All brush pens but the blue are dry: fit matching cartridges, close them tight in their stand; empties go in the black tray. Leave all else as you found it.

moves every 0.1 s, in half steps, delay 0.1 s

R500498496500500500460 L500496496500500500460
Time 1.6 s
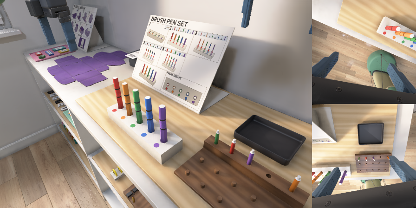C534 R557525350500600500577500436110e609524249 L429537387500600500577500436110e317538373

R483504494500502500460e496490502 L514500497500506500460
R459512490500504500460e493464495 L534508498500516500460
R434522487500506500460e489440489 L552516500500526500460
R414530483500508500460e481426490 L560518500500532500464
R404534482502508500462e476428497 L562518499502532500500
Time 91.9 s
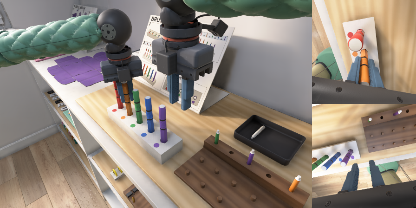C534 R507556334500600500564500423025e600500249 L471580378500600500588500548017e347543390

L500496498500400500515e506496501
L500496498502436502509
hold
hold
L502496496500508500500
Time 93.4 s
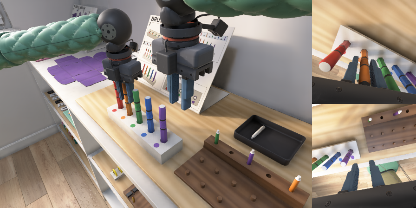C534 R507556334500600500564500423025e600500249 L471580378500600500568500426026e347545390

L500496496500608500500
L500496498500610500500e508508503
L500496498500610500500
L500496496502608500500e504504502
L502498496502608500500
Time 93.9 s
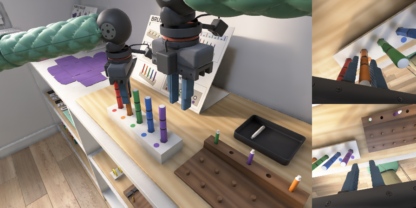C534 R507557334500600500564500423025e600500249 L470580378500600500461500408026e347546390

L502496498500608502500
L500496498500612502500e506506503
L500498498500610500500
L500496498500608500500
L500498496500610500500e508510503
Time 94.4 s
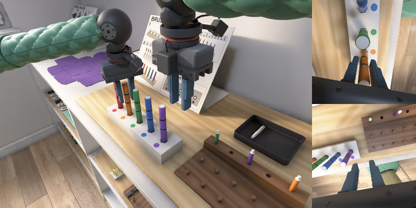C534 R507556334500600500564500423025e600500249 L470580378500600500403500478026e348548391

L502496496500610500500
L500498498500604500500
L500498498500562500500
hold
L500496496502502500500
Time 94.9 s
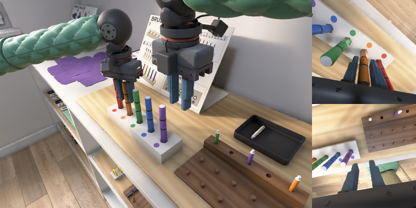C534 R507556335500600500564500423025e600500249 L471580378500600500411500546026e348549391

L500498496502500500487
hold
hold
L500496498
hold
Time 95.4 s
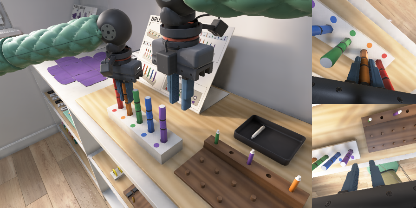C534 R507556334500600500564500423025e600500249 L471580378500600500411500546017e348549391

L500496498500500500494
hold
hold
Re499508506 L500496498500454500500e504494502
L500496498500406500500
L500496498502392500500
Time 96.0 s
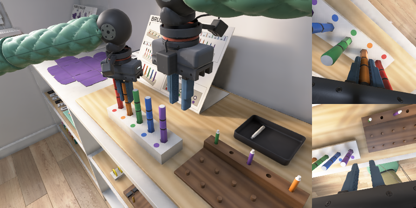C534 R507556334500600500564500423025e600500249 L470580378500600500403500523017e348548391

L502496498502392500500e504494502
L502496498500390500500
L500496498500392500500
L500496498500390500500
L500496498500390500500e506494501
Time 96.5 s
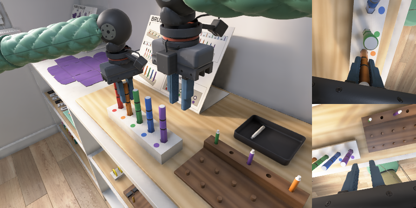C534 R507556335500600500564500423025e600500249 L471580378500600500431500428017e348547390

L500496498500390500500
L500496496502392500500
L500498496502392502500e504494502
L500496498500390500500
L500496498500388500500
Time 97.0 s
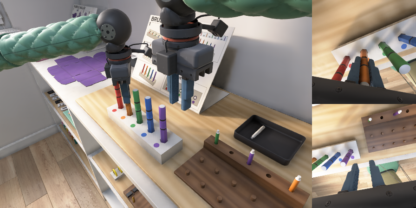C534 R507557334500600500564500423025e600501249 L471580378500600500528500404017e347545390

L500496498500390500500
L500496498500392500500e504494502
L500496498500392500500
L500496498500392500500
L500498498502392502500e506498503
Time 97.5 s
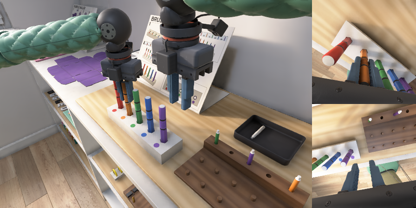C534 R507556334500600500564500423025e600500249 L471579378500600500599499487017e347544390

L500496498500390502500
L500496496500392500500
L500498496502390500500e506498501
L502494498502398500500
L502482498500438500500
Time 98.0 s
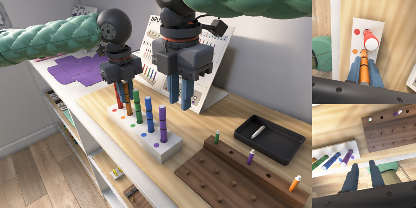C534 R507556334500600500564500423025e600500249 L471579378500600500563500578017e347542390

L500472496500478500500
L500468496
L500470496e504488502
L500480498
hold
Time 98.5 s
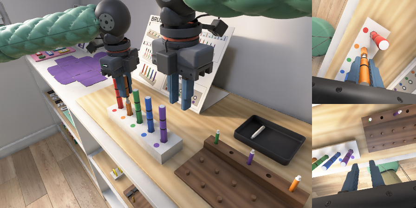C534 R507556334500600500564500423025e600500249 L470573378500600500555500584017e347539390

hold
hold
L502472496
L500442498
L492422505
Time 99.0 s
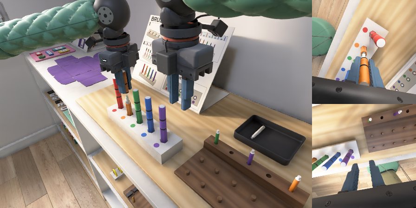C534 R507556335500600500564500423025e600500249 L470567378500600500555500583017e348537390

R498496500 L482416518
R484498518 L460440542
R466498538 L443472566e452506481
R448498558 L432492578e447512477
R437498571 L432496580e447516477
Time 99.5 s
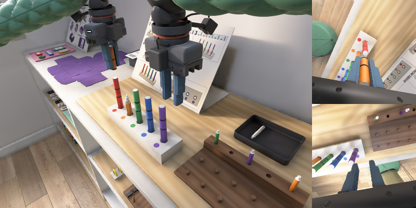C534 R500556343500600500564500423025e594499258 L459555392500600500555500584017e338536385

R434500577 L434496577
R436498575 L435494573
R436498575 L437494571
R436498575e426510580 L439496571
R437506573e425510574 L450498556
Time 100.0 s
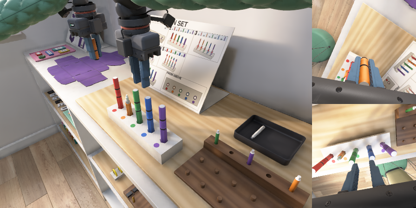C534 R480557367500600499564500423025e576500280 L439555415500600500555500583017e326540379

R439514571 L464496540
R455524553 L482496520
R475526531
R489516511
hold
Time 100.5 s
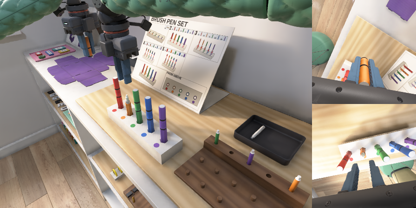C534 R471563378500600500564500423025e564503291 L436555419500600500555500583017e324541378

R500498496
hold
hold
hold
R500518498
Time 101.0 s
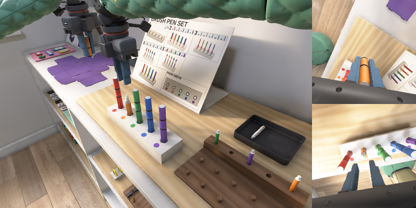C534 R471563378500600500564500423025e564503291 L435555419500600500555500584017e324541378

R500540500
R500552500
R500550498
R500546496e496528515
R502534496
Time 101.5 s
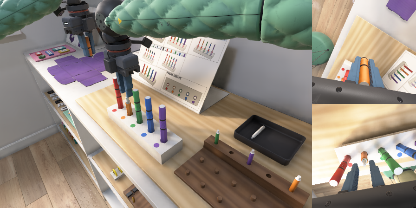C534 R471576378500600500564500423025e565509293 L436555419500600500555500584017e324541378

R500518496 L500494496
hold
hold
R502496498500500500476
hold
R500498496
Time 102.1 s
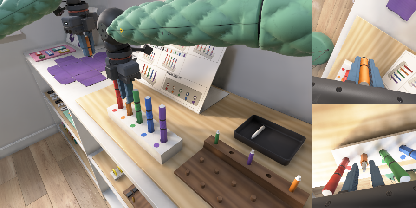C534 R471579378500600500564500423025e565511293 L435555419500600500555500584017e324541378

hold
hold
hold
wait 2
R500472498
R500448498
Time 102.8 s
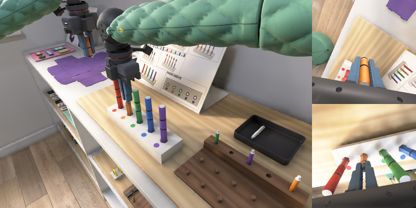C534 R471575378500600500564500423008e565510293 L435555419500600500555500584017e324541378

R500432496
R502424496
R502412498
R506400497e483460492
R531410489502500498500
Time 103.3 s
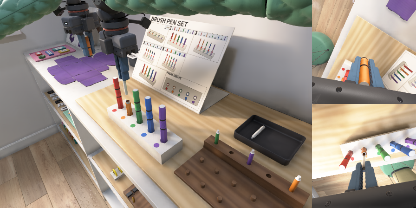C534 R471555378500600500564500423008e563499290 L435555419500600500555500584017e324541378

R560426482505500493500
R590456476507500491500
R606484473509500491500
R609498470509500489500e559500448
R606502471507500489500e553500448
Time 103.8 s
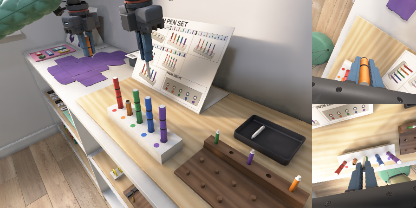C534 R495545372507599507564501424008e577494275 L436555419500600500555500583017e324541378

R606508471507500489500e553506448
R606518473509502489500
R602528473509500489500
R600538473509500489500
R596546474509500489500
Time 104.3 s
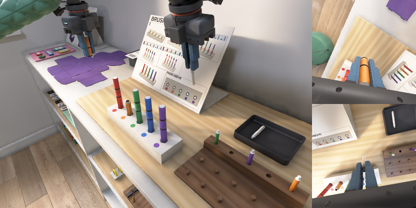C534 R527554365518597516564501423008e593497257 L436555419500600500555500584017e324541378

R594546474509500489500e542528455
R594548474509500489500e539526454
R594546474509500489500
R596546474509500489500
R594546476509500491500
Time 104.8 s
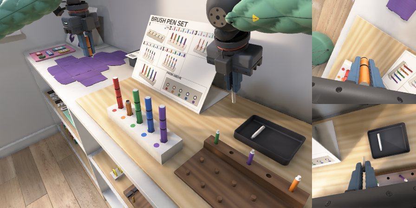C534 R551566359527593523564500424008e606504241 L435555419500600500555500584017e324541378

R594548476509500491500
R590546474507500489500e528530457
R574536478507500491500
R549520485505500493500
R525510491
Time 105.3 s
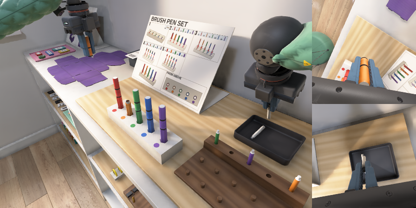C534 R573578354534589529565500424008e614511227 L435555419500600500555500584017e324541378

R508502495
R502498498
hold
R500500498
R500520496
R500542496
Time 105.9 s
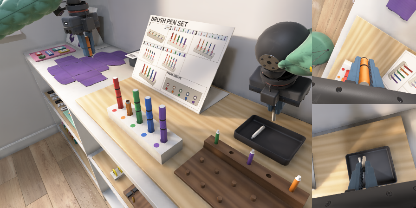C534 R573579354535589529564500424008e614512227 L435555419500600500555500583017e324541378

R502548496
R502542498500502500517
R500522498
hold
R498496496
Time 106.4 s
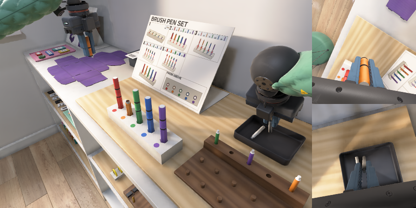C534 R573589354535589529564500423025e615517229 L435555419500600500555500583017e324541378

hold
hold
hold
hold
R499476486498500504500
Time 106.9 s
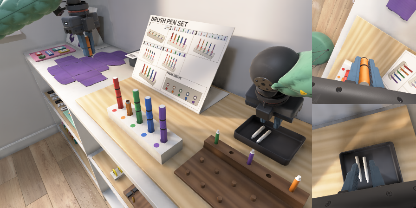C534 R573589353535589529564500423025e615517229 L435555419500600500555500584017e324541378

R495456472493500511500e501484486
R489442455488500515500
R485440437486500518500
R481458420484500520500
R480480406482500520500
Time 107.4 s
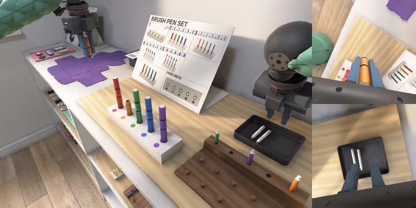C534 R570577339522596519564500423025e617512217 L435555419500600500555500583017e324541378

R478494402484500520500e514512446
R477500398484500520500e514512442
R478502402484500520500e512516444
R478502406484500518500e511518449
R484500423487500513500
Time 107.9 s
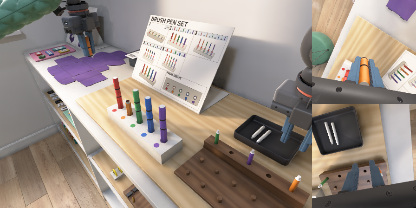C534 R564577316506600506564501423025e621515199 L435555419500600500555500584017e324541378

R488500447491500511500
R493500471
hold
R500498496498500500500
hold
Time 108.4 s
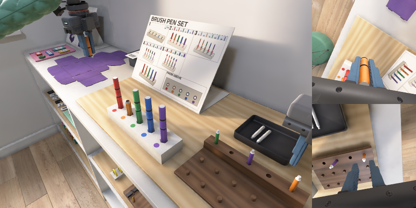C534 R562577306500600500564500423025e622517195 L435555419500600500555500584017e324541378

R502502498
R502520498
R500540498
R500548498e505520514
R500542498e503516514
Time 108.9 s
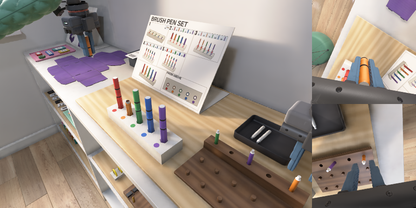C534 R562583306500600500564500423025e623520196 L435555419500600500555500583017e324541378

R500524496
hold
hold
R500498498500500500476
hold
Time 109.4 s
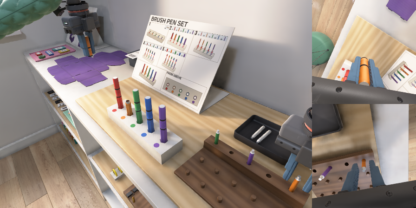C534 R562588306500600500564500423018e623521196 L435555419500600500555500584017e324541378

hold
hold
hold
hold
R500474498
R500448498
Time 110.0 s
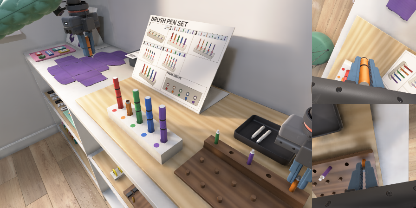C534 R562586307500600500564500423008e623520196 L436555419500600500555500584017e324541378

R500428498
R498416500e490462503
R487404507
R474396517
R463402526e479452548
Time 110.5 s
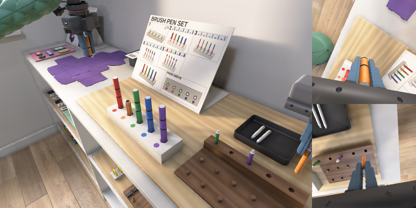C534 R558560310500600500564500423008e620510198 L435555419500600500555500584017e324541378

R453410535e474448561
R439426547e472452577
R425446556e467458592
R420472559e466470598
R416488563e463478603
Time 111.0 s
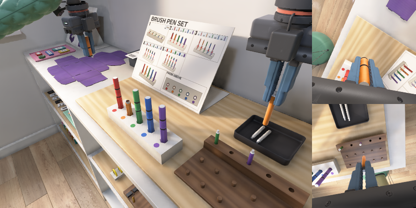C534 R539545325500600499564499423008e611496217 L435555419500600500555500584017e324541378

R414496565e459480605
R412498566e455484605
R412498564e450486602
R414498563e446490600
R412496566e440490599
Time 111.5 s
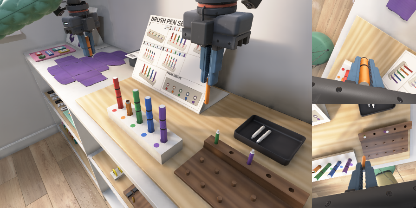C534 R515545344500600499564499423008e598490244 L435555419500600500555500584017e324541378

R412496566e436494599
R414498563e435500593
R414498563e431502592
R414498565e427502590
R412496566e423504589
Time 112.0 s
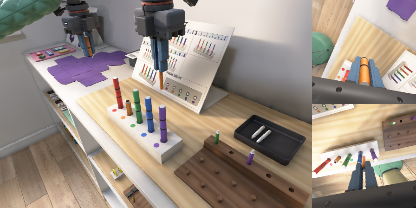C534 R491545363500600499564499423008e579487267 L435555419500600500555500584017e324541378

R412498566e419508587
R418502563e420514579
R427522554e429522572
R442546540
R470560521
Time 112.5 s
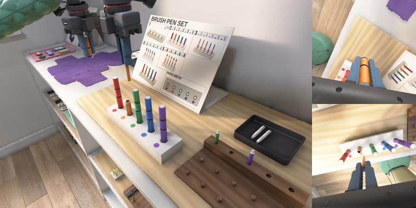C534 R472551377500600499564499423008e560490286 L435555419500600500555500584017e324541378

R492562505
R502554496
R502538496
R500520496
hold
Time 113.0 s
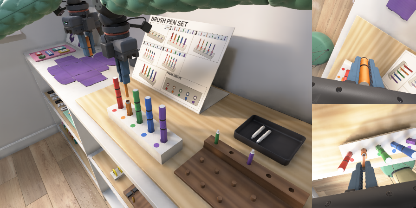C534 R471564378500600500564500423008e561496289 L435555419500600500555500584017e324541378

hold
hold
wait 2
R500504496
R498510496
R500512496
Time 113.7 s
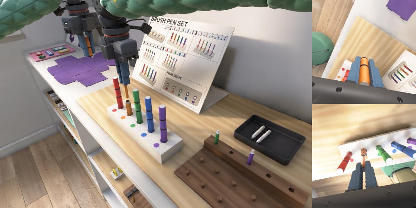C534 R471566378500600500564500423008e561497289 L435555419500600500555500584017e324541378

R500512496e493512511
R500518498e493514511
R500526498
R502536498
R502542498
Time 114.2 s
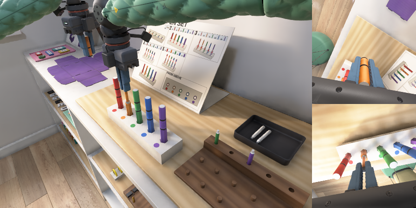C534 R471571378500600500564500423008e561499290 L435555419500600500555500584017e324541378

R500536496
R500524496
R500510496
hold
hold
